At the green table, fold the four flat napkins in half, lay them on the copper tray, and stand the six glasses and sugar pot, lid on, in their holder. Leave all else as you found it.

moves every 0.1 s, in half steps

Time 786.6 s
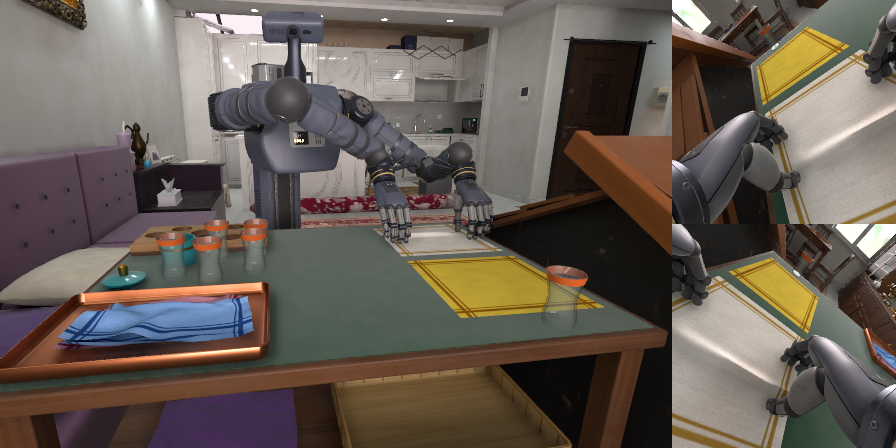C516 R539569477506600500520498402061t515509625i521584626m504585625r487582622l473583609e473490457 L585569484495600497480502598053t515487624i521419625m504419625r487419622l472417609e584542587

R501506498i500497500r500498500l500499500
Rt501507500m500497500r500497500l500498500
Rt501507500i500497500m500496500r500497500l500497500 L500510500
R501508498r500497500l500497500
Rt500507500i500497500m500496500r500497500l500497500
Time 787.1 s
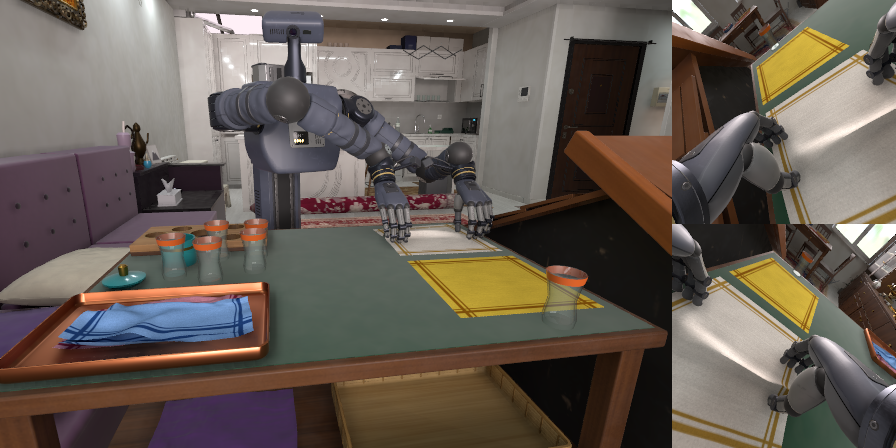C516 R540569477506600500520498402052t515514625i521580626m504581625r487578622l473580609e473490457 L585569484495600497480502598052t515487624i521419625m504419625r487419622l472417609e584542587

Rt500507499i500497499r500497500l500497500 Lt501500501
R500506497t501505500i500498500m500497500r500497500
Ri500499500r500497500l499497500 Lt501499500i500501500r500501500l500501500
Rt500501500l499499500 L500510500t500497500r500506500l500505500
R501508498t500499500r500502500l500501500 Lt501493499i500504500m500502500
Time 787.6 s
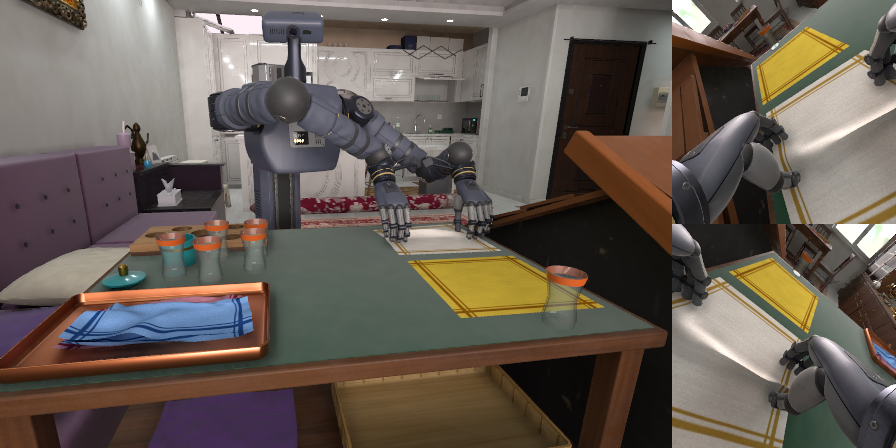C516 R539569477506600500520498402045t515518625i521577625m504578625r487574622l472576609e473490457 L585569484495600497480502598052t515487625i521420625m504419625r487419622l472418609e584542587

Rt500498500i500501500m500501500r500505500l500504500 L501508498t501492499
Rt500498500l500504500 Li500503500m500502500r500502500l500502500
Rt500497500l500503500 L500508497t500493500i500503500m500503500r500502500l500503500
R500506500t500499500i500499500m500499500r500499500l500499500 Lr500503500
Rt500504500i500498500r500494500l500495500 L500510500t500494500i500503500m500503500l500503500
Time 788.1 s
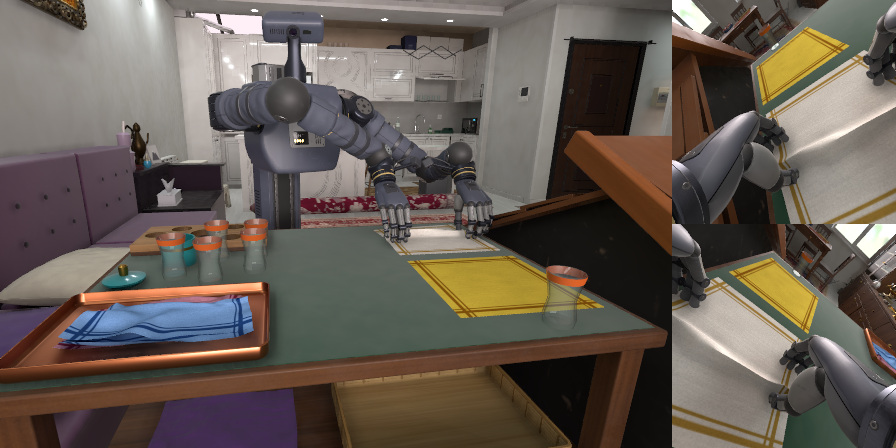C516 R540569476506600500520498402046t515517624i521578625m504578625r487578622l473580609e473490457 L585569484495600497480502598043t515482624i521425625m504422625r487426622l472424609e584542587

Rt501508499i500496500m500498500 Lt500493499m500503500r500503500l501503500
L501510498t500495499
R500508497t500507499i500497500m500498500r500498500l500498500 Lr500502500l500502500
Rt500504500i500497500m500497500r500498500l500497500 L500508497t500495500i500502500m500502500r500502500l500502500
Rt500503500r500498500 Lt500496500
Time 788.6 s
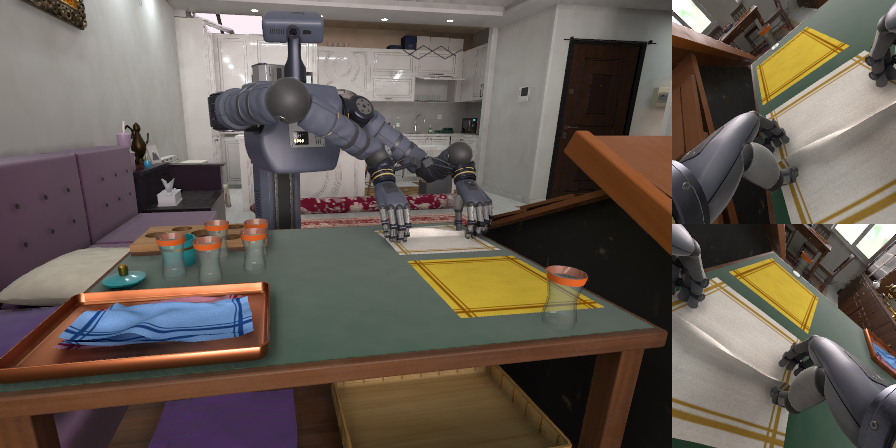C516 R540569476507600499520498402035t516525623i521573625m504576625r487572622l473574609e473490457 L585569484495600497480502598038t515479624i521427625m504425625r488430622l472428609e584542587

Rt500502500m500497500r500497500l500497500 Li500501500
Rt500501500l500497500 L501510498m500501500r500502500l500502500
Rt500503500i500499500m500497500r500498500 Lt501494499i500502500m500502500
Rt499502500 Lt501493499
Rt499501500r500499500l500499500 Lt501493499i500502500m500502500
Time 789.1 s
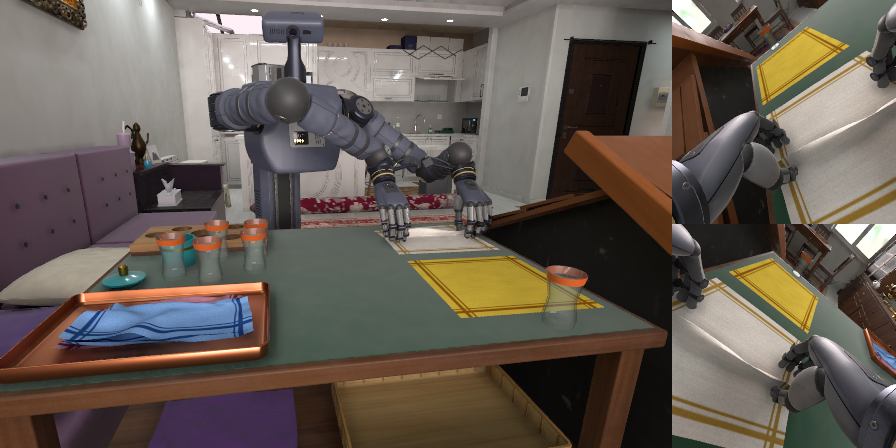C516 R539569477507600499520498402031t516526624i521571625m504573625r487568622l473570609e473490457 L585569484495600497480502598033t515477624i521430625m504427625r488432622l472430609e584542587

Rr500498500l500499500 Lr500501500l500501500
Rt500504500i500498500m500498500 Lt500495500i500502500m500502500
Rt500505499m500497500l500499500 Lm500502500r500501500l500502500
Rt500506499i500497500 Lt500496499i500502499m500503500r500501500
Rm500498500r500499500l500498500 Lt500496499r500502500l500502500
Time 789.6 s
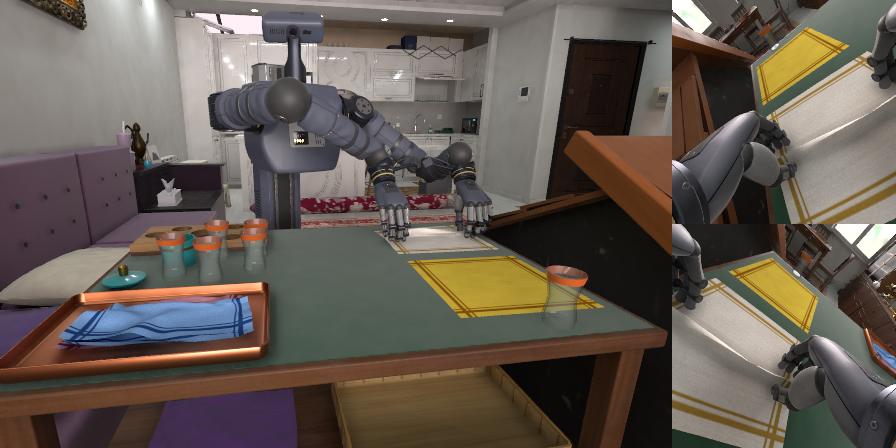C516 R539569476506600499520498402025t516529623i521569625m504571625r487567622l473569609e473490457 L585569484495600497480502598027t515473624i521432625m504429625r488434622l472432609e584542587

Rt499501500m500498500r500498500l500498500 Lt500498500i500501500r500502500
Rt499499501l500498500 Lt500501501i500499501
Rt499498501l500498500 Lt500502501
Rr500499500 Lr500501500l500501500
Rr500499500
Rm500499500
Rt499496500r500502500l500502500 Lt500503501r500497500l500498500
Rt499495501i500501500r500504500l500504500 L500510500t499504501i500499500r500495500l500495500
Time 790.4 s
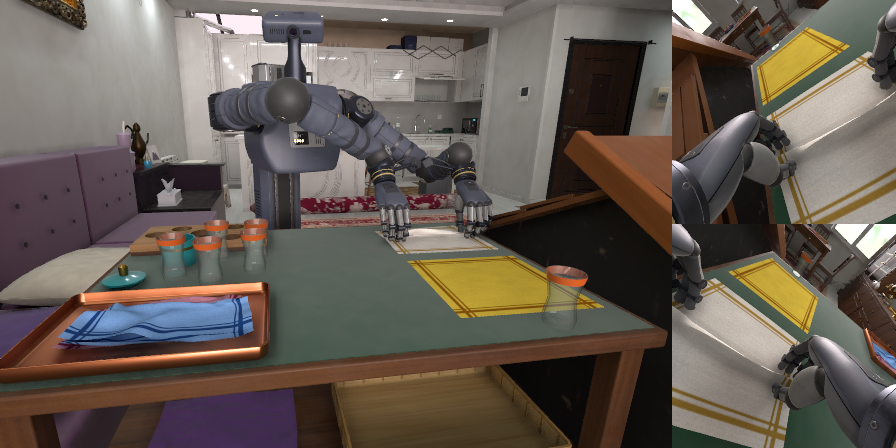C516 R540569476507600499520498402023t516531624i521568625m504569625r487564622l473566609e473490457 L585569484495600497480502598025t516471624i521432625m504431625r488436622l472434609e584542587

Rr500505500l500505500 Lt499503501i500501500m500500501r500497500l500497500
Rt499495501m500499501r500503500l500503500 Lt499500500r500503500l500502500
R502508501t499494501 Lt500496499i500504499m500501500l500504500
Rt499493501 Lt500495499i500504499
R500508503t499496501m500499500r500499500l500499500 Lt500495499
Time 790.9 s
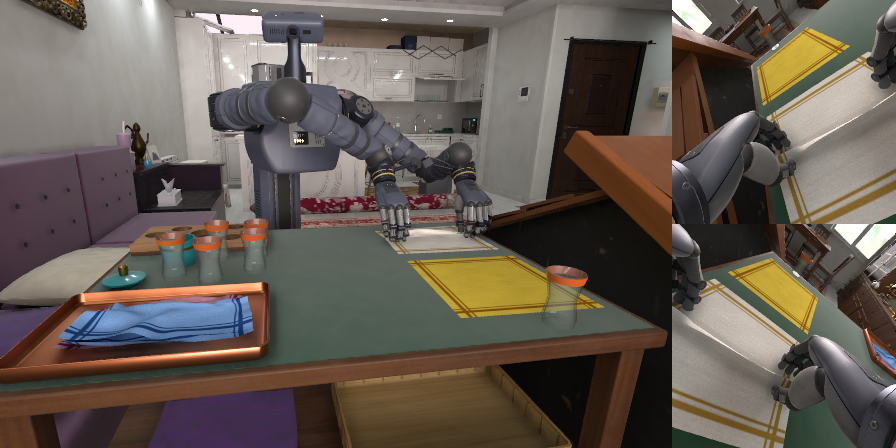C516 R540569476507600499520498402025t515528624i521568625m504568625r487569622l473571609e473490457 L585569484495600497480502598021t515469623i521435625m504431625r488436622l472434609e584542587

Rt500499500i500499500r500494500l500495500
Rt500505499i500497499m500498499 Lm500501500r500501500l500501500
Rt500506499r500496500 L499510502
R499506502 Lt500499500i500501500
Ri500499500 L499512502
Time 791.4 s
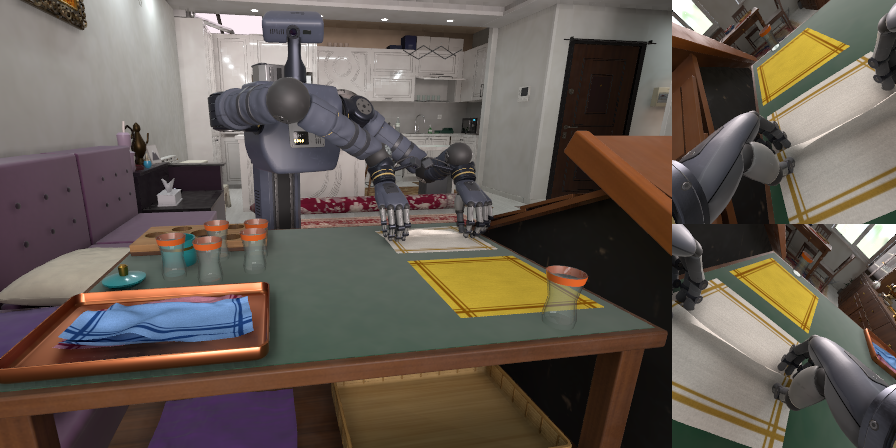C516 R539569477506600500520498402019t515532623i521566624m504566624r487563622l473566609e473490457 L585569484495600496480503598018t515466623i521437624m504431624r488437622l472435609e584542587

Ri500499500l500499500 Lt500499500m500502500
R501506498t500503499 Ll500501500
R501508498i500499500m500499500r500499500l500498500
Ri500499500 Lt500499500
L502510501r500501500
Rt500501500
R501508498 L500512500
Lt500498500i500501500m500502500
Ri500499500
Rm500499501r500499500 L500510500
Ll500501500
Rt500502500 Lm500502501r500501500
Rl500499500 Li500501500
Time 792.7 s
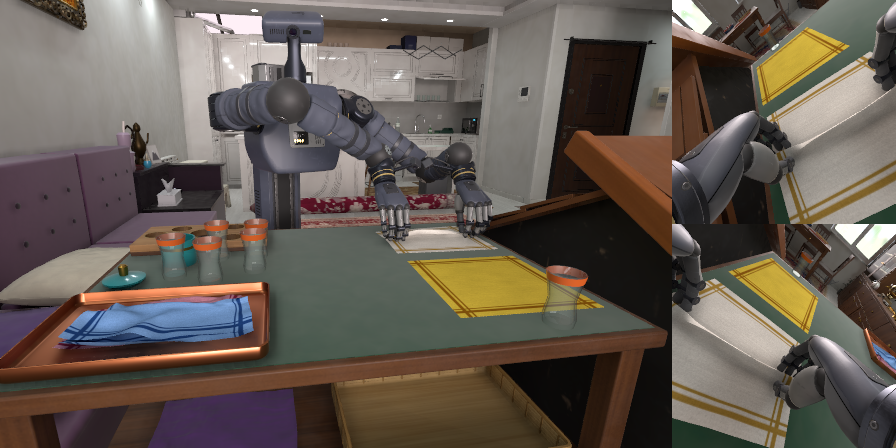C516 R540569476506600499520498402015t515534623i521563624m504564624r487561622l473564609e473490457 L585569484495600497480502598015t515465623i521438624m504432624r488438622l472436609e584542587

Ri500499500r500499500 Lm500502500
Rm500499500 Lt500498500m500502500r500501500l500501500
Li500501500
Rt500502499l499499500 L500512503
Li500501500m500502500r500501500l500501500
Rt500502500 Lt500498499
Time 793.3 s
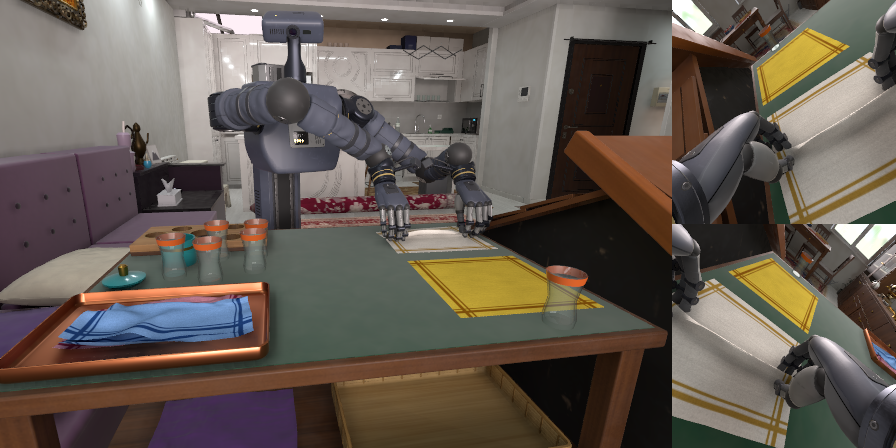C516 R540570476507600499520498402011t515536622i521562624m504564624r487560622l472562609e473490457 L585569484495600496480503598011t515463623i521440624m504434624r488440622l472438609e584542587

R500506503 Li500501500
Lm500502500
Ri500499500r500499500
Rm500499501
Rl500499500
Rt501506498i500496499m500497500 Lt501495499i500503499m500503500
Rt501513495i500493498m500495499r500499500 Lt501488496i500506498m500505500
R500508503t501513495i500493498 Li500506498
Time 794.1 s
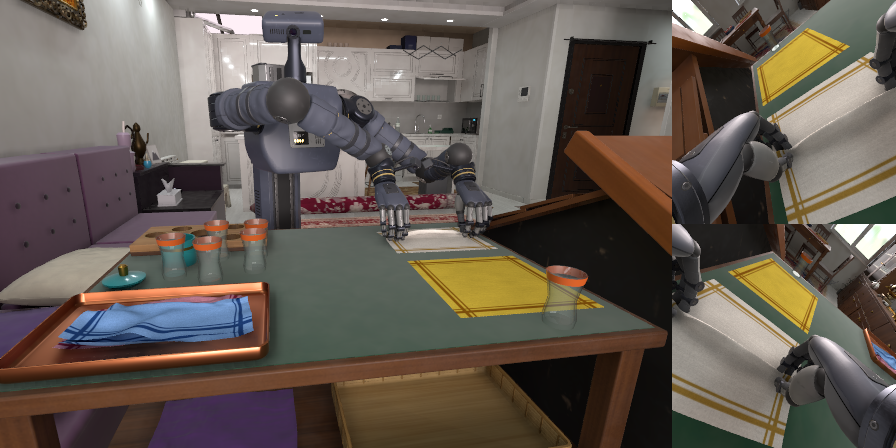C516 R540569476506600499520498402002t516543621i521558623m504562624r487559622l472561609e473490457 L585570484495600496480503598003t516457621i521443624m504436624r488441622l472438609e584542587

Rm500496499l500499500 L500510503t501491497i500505499m500505500r500501500l501501500
Rm500497500r500499500 Li500506498r500502500l501502500
Ri500495499l500498500 Lt501492497m500503500
Rt501507498m500498500r500498500 Lt501491497i499508498m500503500r500502500l500502500
R500508503i500494498
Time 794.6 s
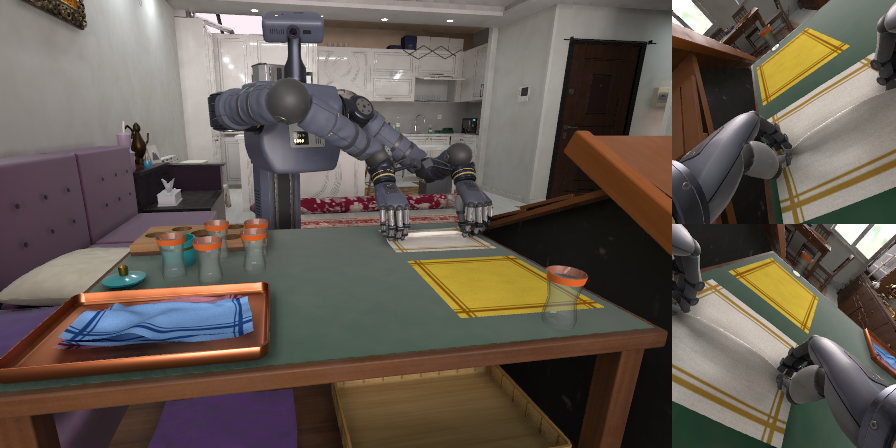C516 R540570476506600499520498402000t516545620i521558624m504558623r487558622l472559609e473490457 L585570484495600496480503598000t516456621i521442624m504440624r488443622l473441609e584542587

Rt501507498m500498500l500499500 Lt501491496l500502500
Rt501508497i499493498m500497500r500499500l500498500 Lt501490496i500509497m500503499r500502500l500502500
R502506501r500499500 Li500510497
Ri499492498
R500508500r500499500 Lt501489496r500501500l500501500
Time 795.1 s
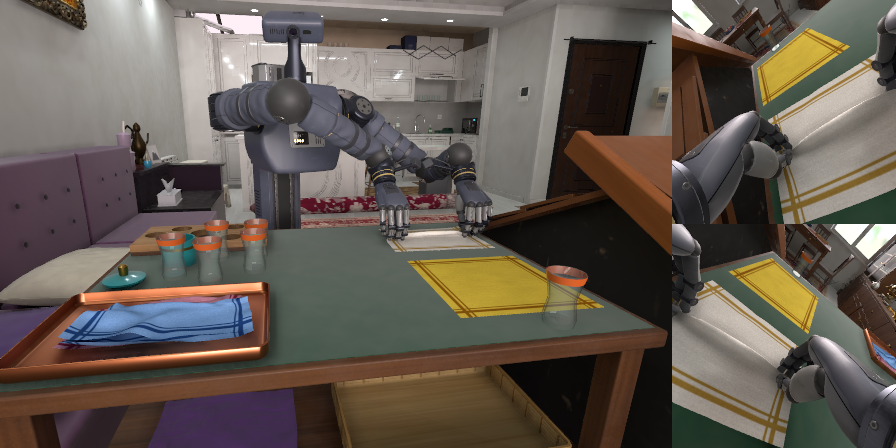C516 R540570476506600499520498402000t516546621i520558625m504557624r487556622l472557609e473490457 L585569484495600496480503598000t516456622i521442625m504443623r488445622l473443609e584542587

Rt501509496i500492497m500497499r500499500l500499500 Lm500502500
Ri500492497 Lr500501500
Rr500499500 Lt501488495i499511496r500501500l500501500
Lm500502500r500501500
Ll500501500
Lr500501500
Li500512496
hold
R502506501 L500510500
R500502500 L499506502l500501500
R500496500 L499500502502500501500t501487495
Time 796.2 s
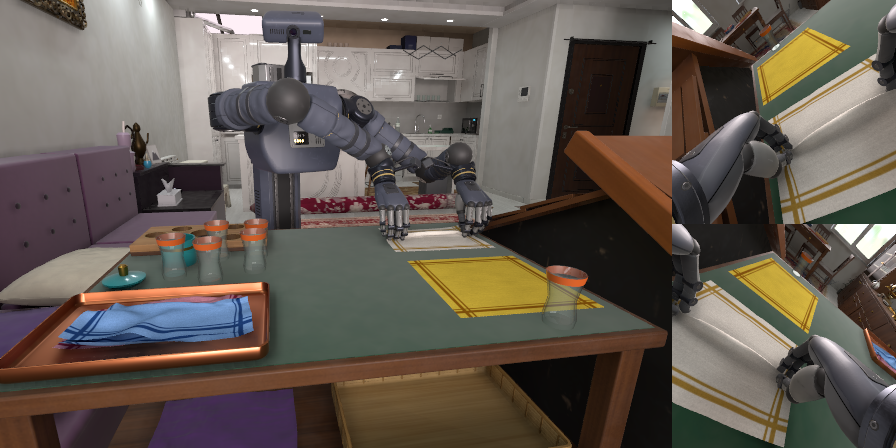C516 R539570476506600499520498402000t516546621i521558625m504556623r487554622l472556609e473490457 L585569484495600496480503598000t516455622i521442625m504445624r488447622l472445609e584542587

R500488500500500497500 L499492502m500501499
R500482500i499491497 L499484502499500502500
R499478502 L498478503m500502499r500501500
R500478500498500499500 L500478503499500502500i499513496
R500478500500500497500i500491497 L500478503498500503500
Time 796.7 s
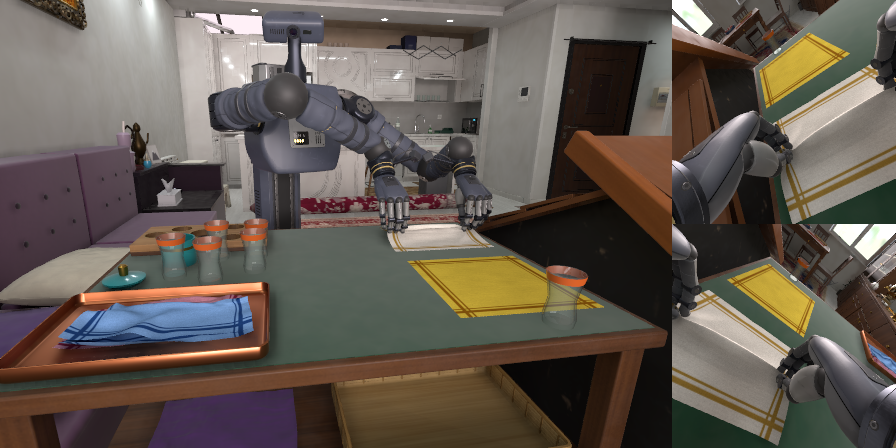C516 R540564476508600498520497402000t516546621i520558625m504555623r487554622l472556609e472488456 L585565485494600496480503598000t516455622i522442626m504446623r488448622l472446609e585541587

R498480499500500497500t501510496 L499478502
R497478498 L499478502499500502500t501486494l500501500
R497476498497500498500r500499500l500499500e494470501 L497476500499500502500r500501500
R496472499e493470499 L496472499498502503500
R494466498497500498500m501498500e488474496 L494466498496502502500i499513495
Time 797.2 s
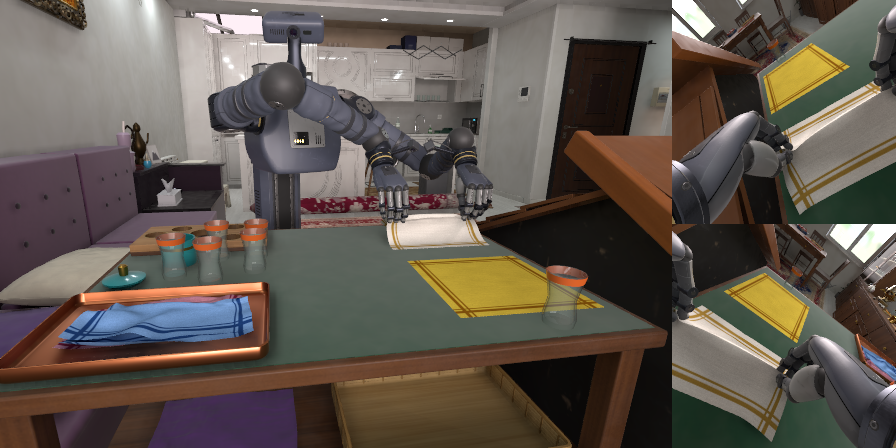C516 R539558476510599497520495402000t516546621i521558625m504555623r487554622l472556609e470482455 L584558485491599494480504598000t516455622i522442626m504446623r488449622l472447609e586539587

R491464495497500498500e485470496 L491462498496500499500
R489462494496500499500 L488462496496500499500
R488460496496500499500i499490497 L489460494494500501500i498513495
R491460495494500498500 L489460494494500501500
R488462496m500497499 L489460494496500499500
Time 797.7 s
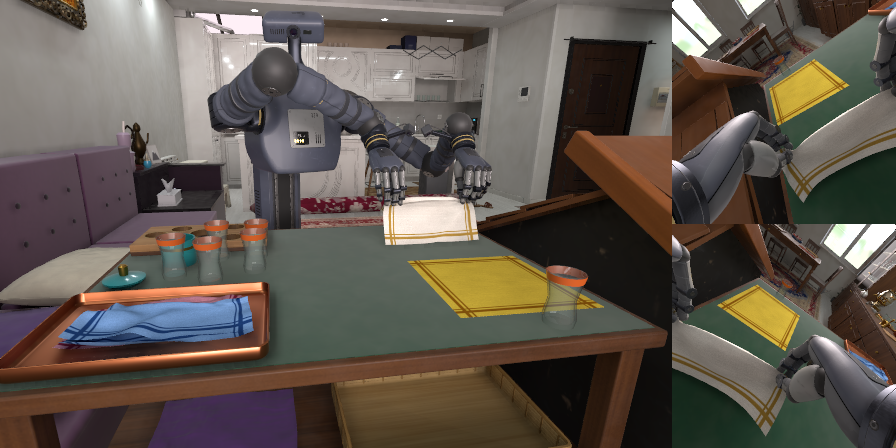C516 R536545474512599493520490402000t516545621i521557625m504555624r487553622l472555609e466475454 L581546483491599489480509598000t516455622i522442626m504446623r488449622l472447609e588536584

R488460496496500499500t501511496r500499500l500499500 L488462496496500499500
R489460494494500498500 L488460496494500501500
R489460494494500498500 L489460494494500501500
R488462496496498499500t501512495i499489496r500499500e483466502 L489460494496500499500
R489462494496500499500m500497499l500499500e482464504 L488460496496500499500
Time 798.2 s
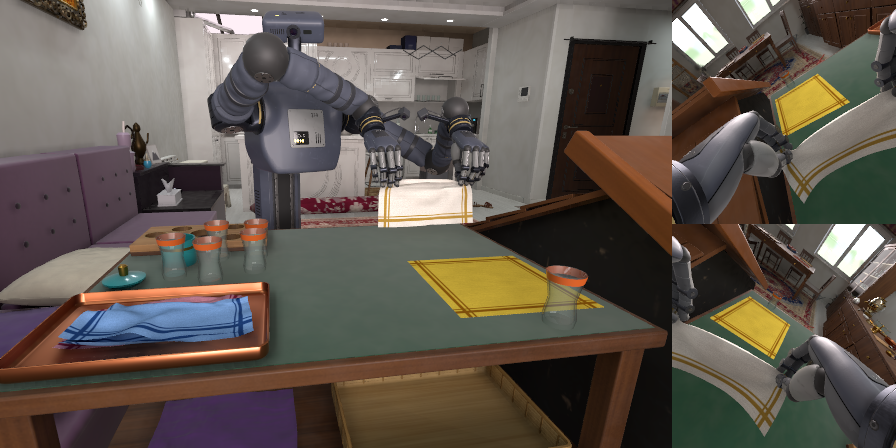C516 R533534473514598488520486403000t516546622i521558625m504555624r487552622l472554609e462468454 L578534482492598484480514597000t516455622i521442626m504446623r488449622l472447609e589533580

R489460494496500499500 L488460496494500501500
R490462497496500499500i500489496 L491464495494500501500
R491468495496500499500m500496498 L492468497496500499500
R492476497 L492474497
R494480498498500499500 L492480497497500500500
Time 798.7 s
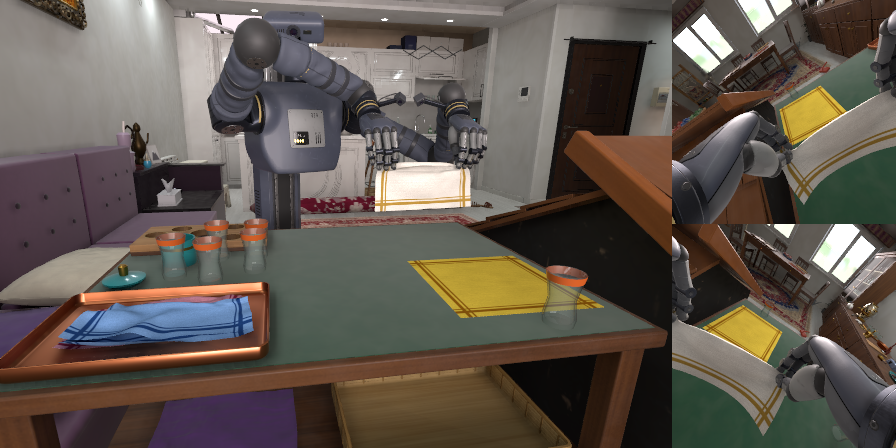C516 R531524471515598485520482404000t516546622i521558625m504554624r487552622l473554609e458462454 L576524480492598480480518596000t516455622i521442626m504446623r488449622l472447609e591530576

R497488498498500499500 L497490498
L498498499
R500502500 L500502500
hold
hold
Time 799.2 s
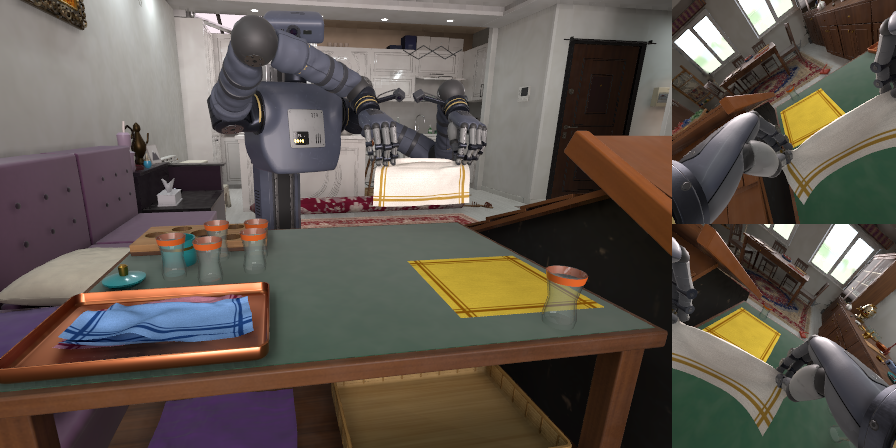C516 R530522471515598484520481404000t516546622i521558625m504554624r487552622l473554609e457461454 L575522480492598479480519596000t516455622i521442626m504446623r488449622l472447609e591530575

hold
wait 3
B500500497
B500500488
B500500474
R497502498 L497502498 B500500460
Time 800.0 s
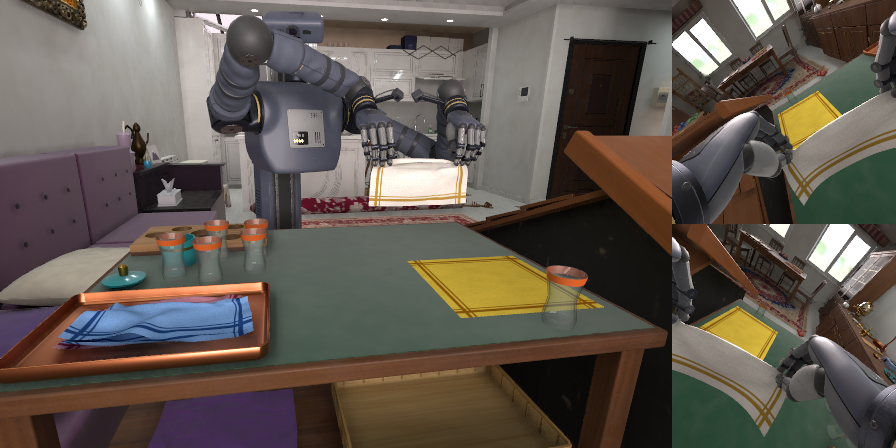C516 R527522469515598483516481403000t516546622i521558625m504554624r487552622l473554609e453461454 L572522476491597480484519597000t516455622i521442626m504446623r488449622l472447609e591530570

B500500449
B500500440
R497502500 L498502499 B500500433
R497502500 B500500429
L497500500 B500500427
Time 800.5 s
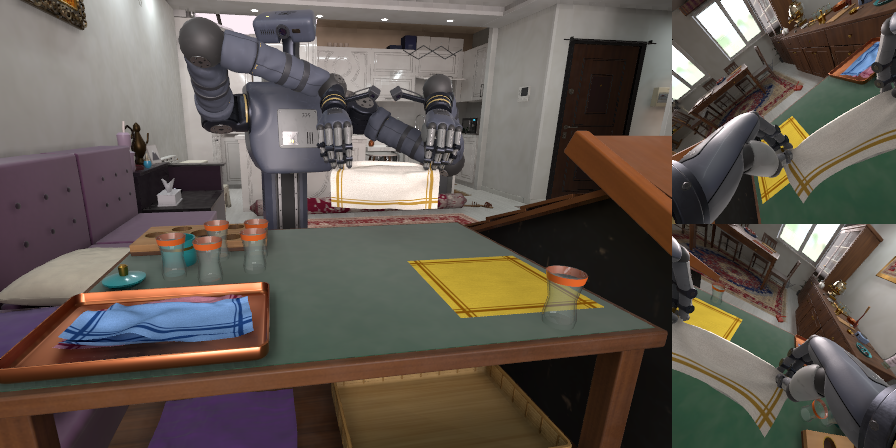C516 R501522456510598480493481402000t516546622i521558625m504554624r487552622l473554609e426461459 L547522452487598482507519598000t516455622i521442626m504446623r488449622l472447609e588530539

B500500428
B500500431
B500500438
B500500446
B500500456
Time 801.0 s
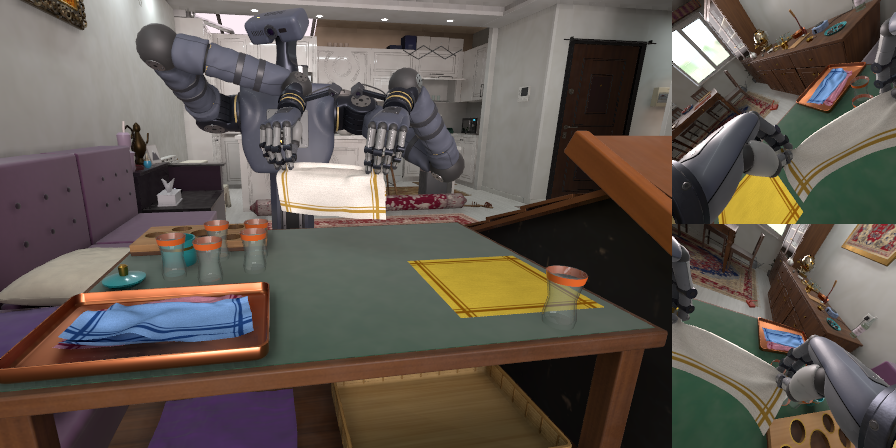C516 R472522449505598478469481407000t516546622i521558625m504554624r487552622l473554609e400462471 L515522434483598486531519593000t516455622i521442626m504446623r488449622l472447609e576530508

B500500468
R503502500 L503502500 B500500481
L504502501
R504502501
L503504502
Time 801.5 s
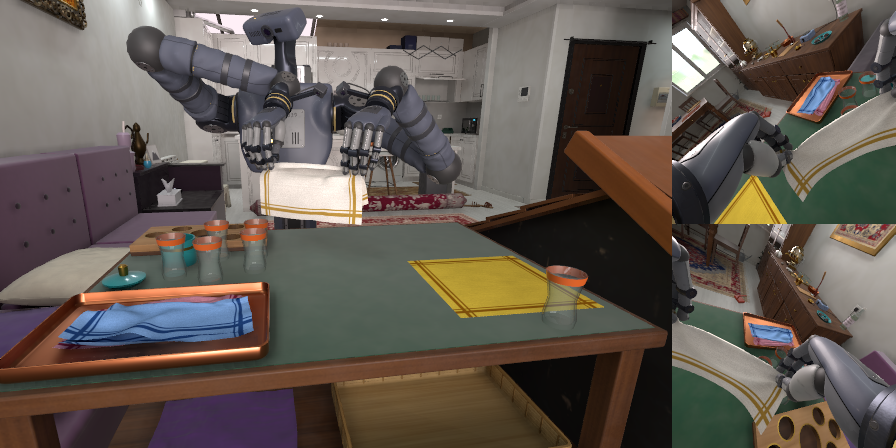C516 R464522448504598478463481409000t516546622i521558625m504554624r487552622l473554609e394462476 L506522431482598487537519591000t516455622i521442626m504446623r488449622l472447609e572530500

hold
hold
hold
hold
hold
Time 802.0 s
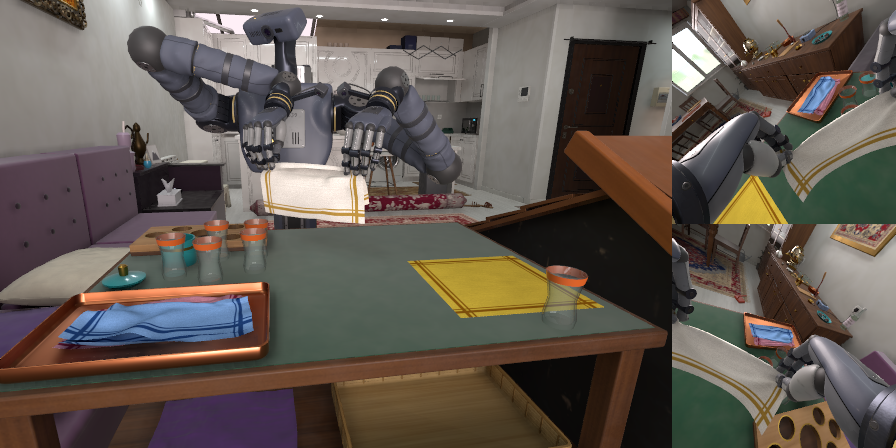C516 R464522448504598478463481409000t516546622i521558625m504554624r487552622l473554609e394462475 L507522431482598487537519591000t516455622i521442626m504446623r488449622l472447609e573530501

hold
hold
hold
R493502492497498500500 L494502495497498500500
R485502483497496500500 L487502490497496500500
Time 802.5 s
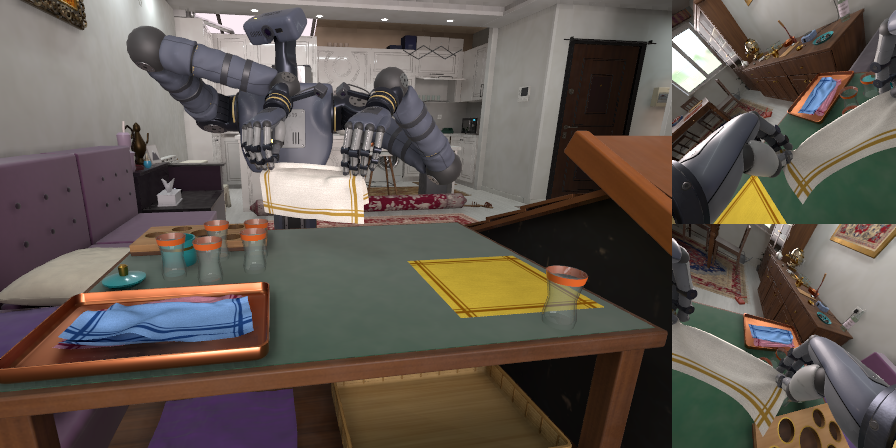C516 R464522447504597477464480409000t516546622i521558625m504554624r487552622l473554609e393462475 L506522430482597486536520591000t516455622i521442626m504446623r488449622l472447609e572530501

R477504474494494501500 L480502484494494501500
R470504466494492501500 L473502479493492499500
R467504458492490501500 L467504474492490501500
R462504455490490500500 L464504471490488503500
R460504453490490500500 L464504471490488503500
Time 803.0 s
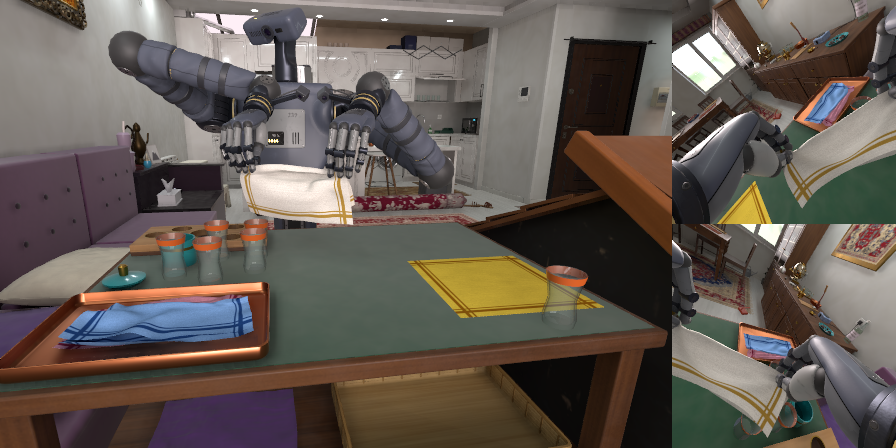C516 R455522436506595471472473408000t516546622i521558625m504554624r487552622l473554609e382464477 L498523423482596478528527592000t516455622i521442626m504446623r488449622l472447609e566532496

R460504453490488503500e452500516 L464502471490490500500
R460502453490488503500e452500518 L461502472490490500500
R460502453490490500500e455504518 L461502472489488501500
R460504453490490500500e454512517 L464504471489488501500
R462504452489488501500e456514516 L464504471492488501500
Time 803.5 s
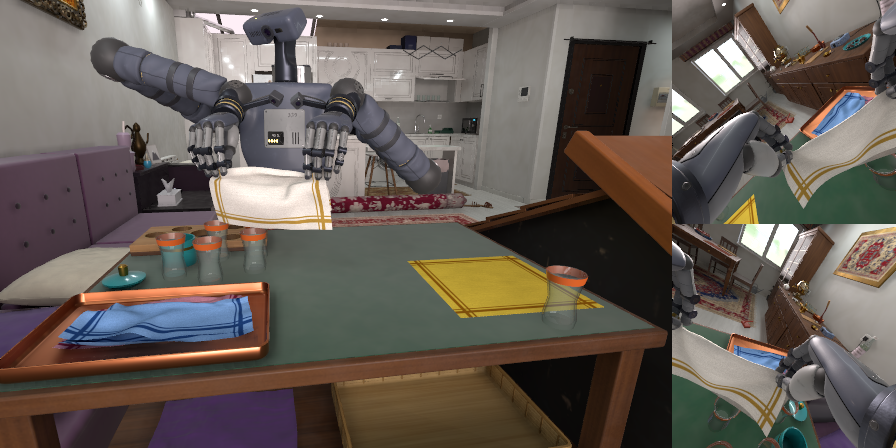C516 R444523422508593463482465408000t516546622i521558625m504554624r487552622l473554609e370466481 L488523414485593467518535592000t516455622i521442626m504446623r488449622l472447609e556534489

R462504452489488501500e458512518 L464504471492490501500
R460504453490490500500e461512517 L464504471489490501500
R460504453490490500500 L464504471489488501500
R460504453490488500500 L462504470489488501500
R460504453490488503500 L462504470489488501500
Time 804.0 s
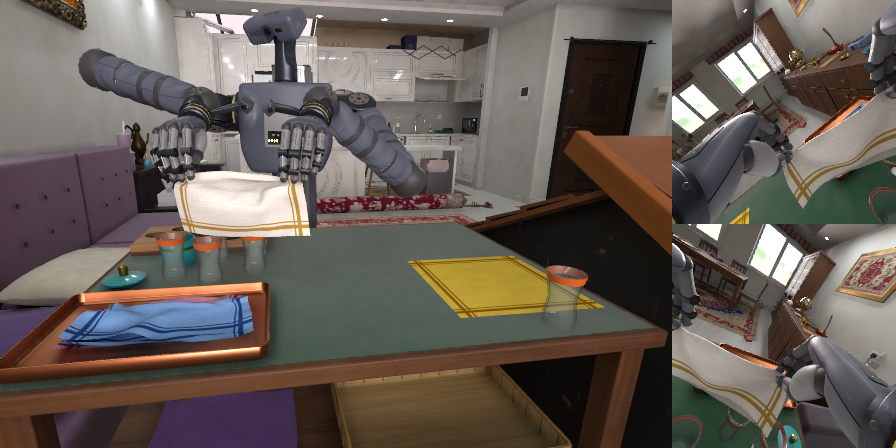C516 R434523410512589456492457410000t516546622i521558625m504554624r487552622l473554609e359471485 L479523406488590458509543590000t516455622i521442626m504446623r488449622l472447609e545536484

R460504453490490503500 L461504472492490501500
R460504453490490500500e475512516 L464502471492490501500
R460504453490488500500e479510514 L464502471489488501500
R460502453490488500500e480514512 L462504470489488501500
R460504453490490500500e485514509 L464504471490488503500
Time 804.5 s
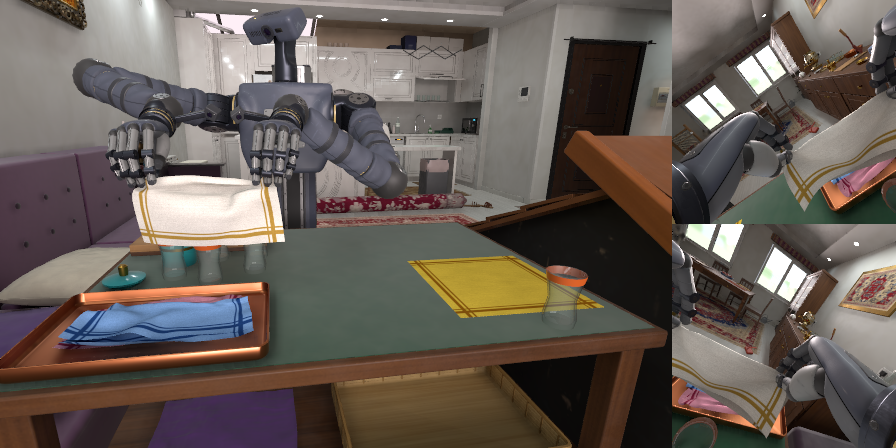C516 R422523395516584449503448415000t516546622i521558625m504554624r487552622l473554609e352476489 L467523397492585448497552585000t516455622i521442626m504446623r488449622l472447609e532536480

R462506452489490501500 L465506470490490503500
R466506450489488501500 L469508468490490500500
R469508450489488501500 L473508466490488500500
R473510448489490501500 L476510463489488501500
R481514444486492499500 L481514457484492500500
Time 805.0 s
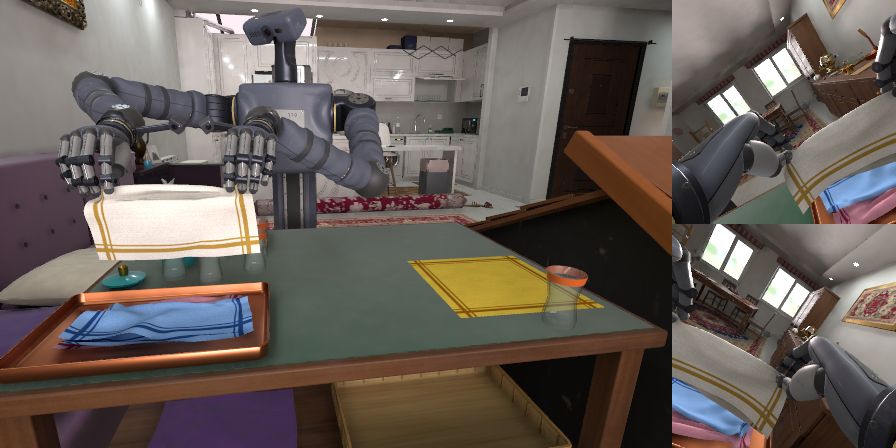C516 R414525382520580443511441420000t516546622i521558625m504554624r487552622l473554609e351483488 L460525388497580440489559580000t516455622i521442626m504446623r488449622l472447609e521535478

R488518444481496498500 L484520452480496499500e480492497
R493524444480498497500 L491524450478498498500
R501524444478500495500 L498524448480500497500
R505526445478500495500 L504528447480500497500
R508526448478500495500e545590485 L507528447480500497500
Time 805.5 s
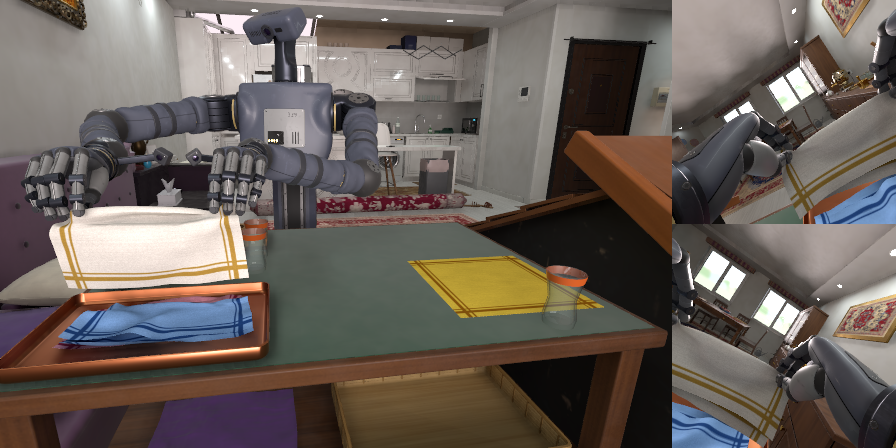C516 R413530366524567430511427433000t516546622i521558625m504554624r487552622l473554609e358505483 L458530373500567426489573567000t516455622i521442626m504446623r488449622l472447609e515534478

R508524455480502497500e551584487 L508526455481500498500
R508520461483500499500 L507518462484500498500
R507514465484500498500 L506516467486500499500
R510502472486500499500 L505514474490500500500
R505504478490500500500 L502512481493500499500
